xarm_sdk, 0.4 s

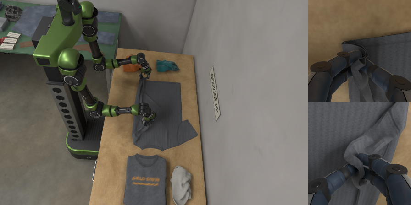R 539 -231 895, -15 0 -99, -95 -29 14, 0, tips 0 -9 145, 12 4 147, -12 4 147. L 491 254 855, -14 -1 -99, 96 -24 -14, 0, tips 0 6 146, 12 -6 148, -12 -7 147. Base. Camera 467 -1092 2432, 7 57 -82, 99 3 10
right.set_servo_cartesian([538.5, -231.2, 894.9, 171.9, 2.3, -73.1])
right.set_gripper_position(0)
right.move_thumb(0.0, -8.7, 145.5)
right.move_index(11.5, 3.8, 147.3)
right.move_middle(-11.5, 4.1, 146.7)
left.set_servo_cartesian([490.7, 254.5, 855.2, -172.1, 2.3, 76.3])
left.set_gripper_position(0)
left.move_thumb(0.0, 6.0, 145.8)
left.move_index(11.5, -5.6, 147.6)
left.move_middle(-11.5, -7.0, 147.2)
base.move(0.0, 0.0, 0.0)

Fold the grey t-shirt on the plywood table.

right.set_servo_cartesian([579.0, -231.0, 857.7, 168.3, 3.7, -72.5])
right.move_thumb(0.0, 20.1, 128.1)
right.move_index(11.5, -20.8, 133.5)
right.move_middle(-11.5, -18.1, 134.3)
left.set_servo_cartesian([508.9, 254.2, 840.5, -168.2, 2.9, 76.5])
left.move_thumb(0.0, -23.2, 127.2)
left.move_index(11.5, 17.9, 134.6)
left.move_middle(-11.5, 16.6, 134.6)
